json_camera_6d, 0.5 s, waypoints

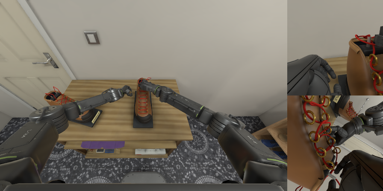R 12 -91 739, -11 -60 79, -99 8 -8, 7, tips 15 25 91, 15 53 92, 6 36 62, -8 34 55, -18 33 50. L -87 -21 793, 58 35 73, 23 79 -56, 6, tips 14 -26 90, 15 -53 92, 5 -37 62, -8 -34 56, -18 -33 50. Base. Head 0 50. Camera 717, 0 -64 -77
{"right": {"position": [0.012, -0.091, 0.739], "rotation": [0.015, 0.797, 0.604, -0.994, 0.079, -0.078], "gripper": 0.007, "thumb": [0.015, 0.025, 0.091], "index": [0.015, 0.053, 0.092], "middle": [0.006, 0.036, 0.062], "ring": [-0.008, 0.034, 0.055], "little": [-0.018, 0.033, 0.050]}, "left": {"position": [-0.087, -0.021, 0.793], "rotation": [0.780, -0.495, -0.384, 0.227, 0.795, -0.563], "gripper": 0.006, "thumb": [0.014, -0.026, 0.090], "index": [0.015, -0.053, 0.092], "middle": [0.005, -0.037, 0.062], "ring": [-0.008, -0.034, 0.056], "little": [-0.018, -0.033, 0.050]}, "base": [0.000, 0.000, 0.000], "head": [0.001, 0.874]}

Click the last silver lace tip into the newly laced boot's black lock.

{"right": {"position": [0.012, -0.101, 0.727], "rotation": [0.007, 0.693, 0.721, -0.993, 0.087, -0.074], "gripper": 0.007, "thumb": [0.015, 0.025, 0.091], "index": [0.015, 0.053, 0.092], "middle": [0.006, 0.036, 0.062], "ring": [-0.008, 0.034, 0.055], "little": [-0.018, 0.033, 0.049]}, "left": {"position": [-0.087, -0.021, 0.793], "rotation": [0.780, -0.495, -0.384, 0.227, 0.795, -0.563], "gripper": 0.006, "thumb": [0.014, -0.026, 0.090], "index": [0.015, -0.053, 0.092], "middle": [0.005, -0.037, 0.061], "ring": [-0.008, -0.034, 0.056], "little": [-0.018, -0.033, 0.050]}, "base": [0.000, 0.000, 0.000], "head": [-0.001, 0.873]}
